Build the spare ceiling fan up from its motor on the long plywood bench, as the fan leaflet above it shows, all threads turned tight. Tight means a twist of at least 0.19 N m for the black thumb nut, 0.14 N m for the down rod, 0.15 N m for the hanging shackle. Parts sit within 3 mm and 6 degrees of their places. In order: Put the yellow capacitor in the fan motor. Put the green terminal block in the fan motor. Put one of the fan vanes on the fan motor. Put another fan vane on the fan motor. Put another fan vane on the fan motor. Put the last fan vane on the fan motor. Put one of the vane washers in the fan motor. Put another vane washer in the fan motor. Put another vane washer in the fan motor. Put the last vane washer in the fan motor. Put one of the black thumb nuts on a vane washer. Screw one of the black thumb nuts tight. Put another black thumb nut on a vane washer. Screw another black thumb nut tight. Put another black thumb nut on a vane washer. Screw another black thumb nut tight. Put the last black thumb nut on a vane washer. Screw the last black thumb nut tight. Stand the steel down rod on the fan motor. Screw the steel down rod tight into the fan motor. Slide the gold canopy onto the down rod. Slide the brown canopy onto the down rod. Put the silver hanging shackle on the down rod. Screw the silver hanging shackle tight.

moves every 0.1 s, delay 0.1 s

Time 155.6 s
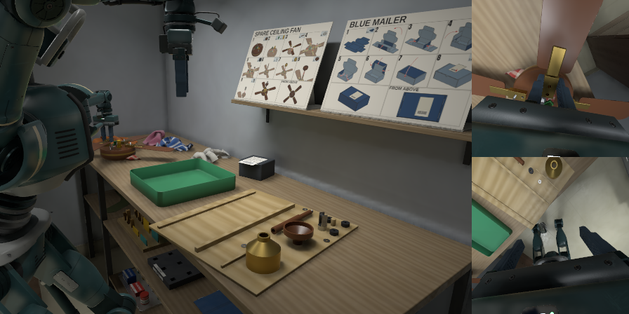C515 R471517441500600501511501401110e427475382 L342595655500600500401500517026e333541581

hold
hold
L502503501
L503507502499500500500
L503509501
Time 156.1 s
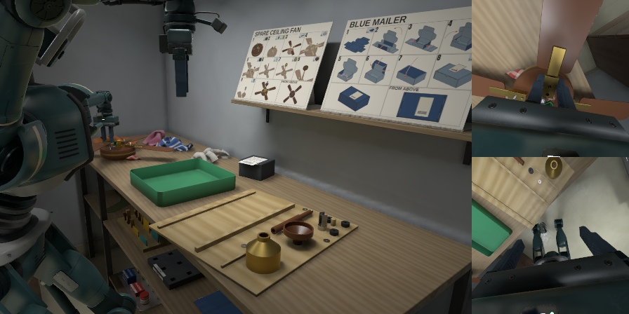C515 R471517441500600501511501401110e427475382 L342596656500600500401500517026e334542581

L501508500
L500505499
hold
hold
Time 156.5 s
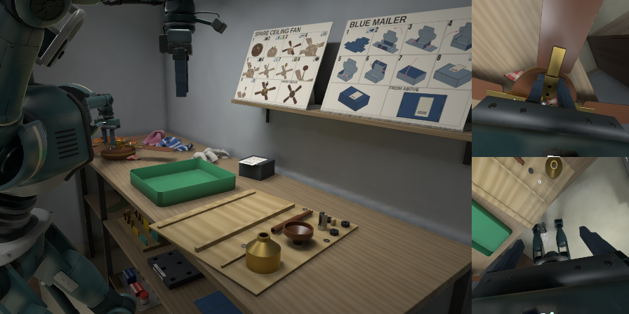C515 R471517441500600501511501401110e427475382 L343598656500600500401500517026e335543581

hold
L500505500
L500511500
L500514500
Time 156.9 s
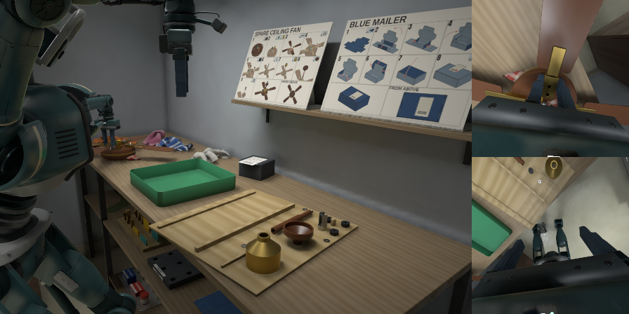C515 R471517441500600501511501401110e427475382 L343601656500600500401500517026e335543581

L500513500
L500508500
hold
hold
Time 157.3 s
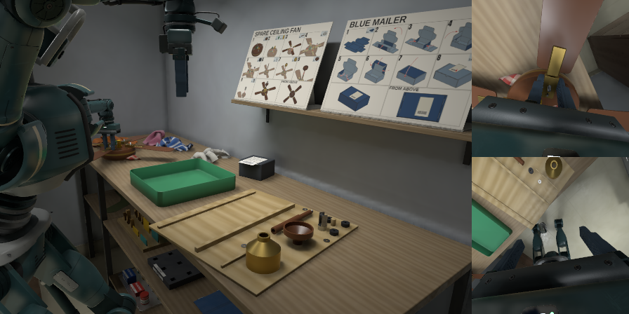C515 R471517441500600501511501401110e427475382 L343604656500600500401500517026e335545582

L500500500500500500510
L500500500500500500509
hold
hold
hold
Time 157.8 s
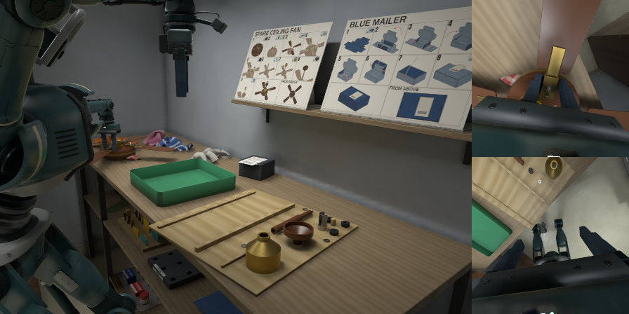C515 R471517441500600501511501401110e427475382 L343604656500600500401500517035e335545582

hold
L500483500
L501468499
L502467497500501500500
L505476493500502500500
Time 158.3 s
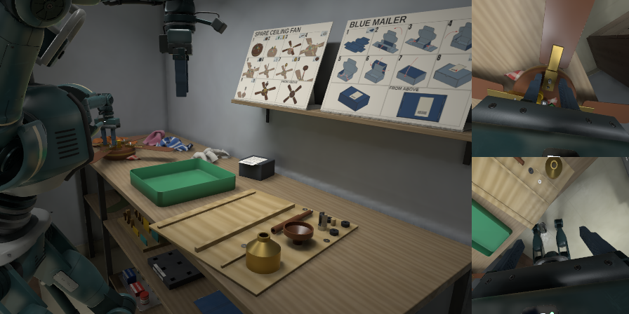C515 R471517441500600501511501401110e427475382 L343596656500600500402500517035e335542581

L515487481500504500500
L526495467500506501500
L534499457500508500500
L538500451500509500497
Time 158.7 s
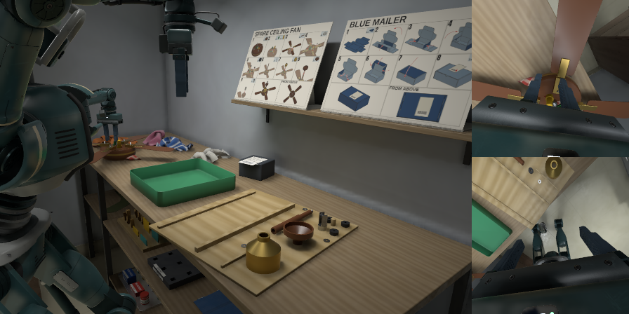C515 R471517441500600501511501401110e427475382 L351591646499600500403499524035e327541577

L540500449500509500500e482507484
L541500449499509500500e488508488
L542501449499510499500e493507492
L542501448499510499500e497504496
